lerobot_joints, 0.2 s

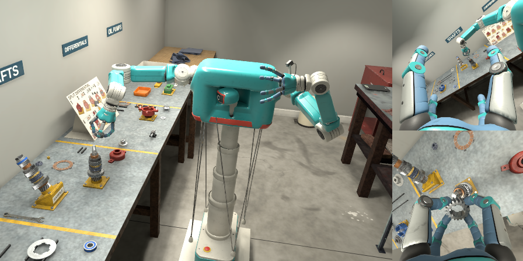R joints 35 86 -31 100 68 -91 -83, 434 -573 262, 13 -35 -93, -23 90 -37, 36, tips 0 -25 121, 24 0 121, 0 25 121, -25 0 121. L joints 55 41 -3 108 -66 71 -103, 418 116 565, 2 -99 -14, -99 -4 12, 126, tips 0 73 123, 73 0 123, 0 -73 123, -73 0 123. Torso joints 556. Base. Camera 1717 44 957, -89 -12 -43, -17 98 6
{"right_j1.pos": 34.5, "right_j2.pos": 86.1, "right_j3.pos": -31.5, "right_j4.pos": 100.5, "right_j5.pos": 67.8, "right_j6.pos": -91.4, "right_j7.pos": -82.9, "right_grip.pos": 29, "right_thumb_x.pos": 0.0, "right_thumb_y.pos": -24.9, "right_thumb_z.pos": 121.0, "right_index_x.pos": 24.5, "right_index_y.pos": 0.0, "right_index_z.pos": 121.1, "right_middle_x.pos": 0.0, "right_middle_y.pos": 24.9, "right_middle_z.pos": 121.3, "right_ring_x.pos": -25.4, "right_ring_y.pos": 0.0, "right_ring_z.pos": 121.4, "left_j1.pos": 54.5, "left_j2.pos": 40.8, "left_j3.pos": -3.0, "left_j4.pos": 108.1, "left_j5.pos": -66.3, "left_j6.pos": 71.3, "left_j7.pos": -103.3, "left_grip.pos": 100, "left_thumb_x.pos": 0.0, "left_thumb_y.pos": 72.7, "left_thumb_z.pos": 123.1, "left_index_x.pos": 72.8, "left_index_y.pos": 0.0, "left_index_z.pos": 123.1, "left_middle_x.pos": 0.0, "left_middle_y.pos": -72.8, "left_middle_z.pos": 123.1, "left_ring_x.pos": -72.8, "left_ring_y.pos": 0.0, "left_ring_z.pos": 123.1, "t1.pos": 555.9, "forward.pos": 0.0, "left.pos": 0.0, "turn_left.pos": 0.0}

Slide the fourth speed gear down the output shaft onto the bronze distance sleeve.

{"right_j1.pos": 34.4, "right_j2.pos": 86.3, "right_j3.pos": -31.3, "right_j4.pos": 100.7, "right_j5.pos": 67.9, "right_j6.pos": -91.3, "right_j7.pos": -82.7, "right_grip.pos": 17, "right_thumb_x.pos": 0.0, "right_thumb_y.pos": 5.4, "right_thumb_z.pos": 101.6, "right_index_x.pos": -16.3, "right_index_y.pos": 0.0, "right_index_z.pos": 90.2, "right_middle_x.pos": 0.0, "right_middle_y.pos": -16.1, "right_middle_z.pos": 90.3, "right_ring_x.pos": 16.5, "right_ring_y.pos": 0.0, "right_ring_z.pos": 88.8, "left_j1.pos": 54.5, "left_j2.pos": 40.9, "left_j3.pos": -2.9, "left_j4.pos": 108.4, "left_j5.pos": -66.3, "left_j6.pos": 71.3, "left_j7.pos": -103.2, "left_grip.pos": 100, "left_thumb_x.pos": 0.0, "left_thumb_y.pos": 72.7, "left_thumb_z.pos": 123.1, "left_index_x.pos": 72.8, "left_index_y.pos": 0.0, "left_index_z.pos": 123.1, "left_middle_x.pos": 0.0, "left_middle_y.pos": -72.8, "left_middle_z.pos": 123.1, "left_ring_x.pos": -72.8, "left_ring_y.pos": 0.0, "left_ring_z.pos": 123.1, "t1.pos": 556.0, "forward.pos": 18.2, "left.pos": 0.0, "turn_left.pos": 0.0}
